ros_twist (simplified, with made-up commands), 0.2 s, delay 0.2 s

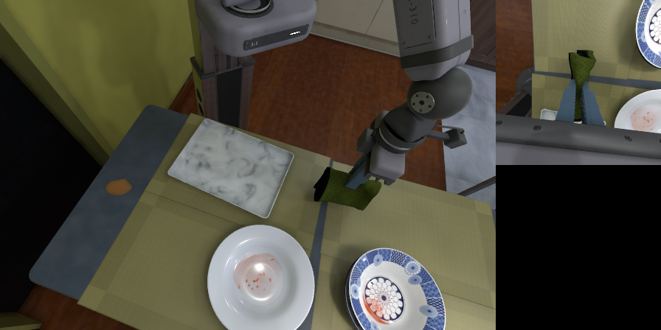R 530 47 886, 1 1 -100, 70 -72 0, 10. Camera 627 -312 1395, -40 27 -88, 45 89 7

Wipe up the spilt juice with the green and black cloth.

twist: {linear: {x: -0.150, y: -0.175, z: -0.003}, angular: {x: -0.02, y: -0.04, z: 0.04}}
gripper: {position: 0.006}
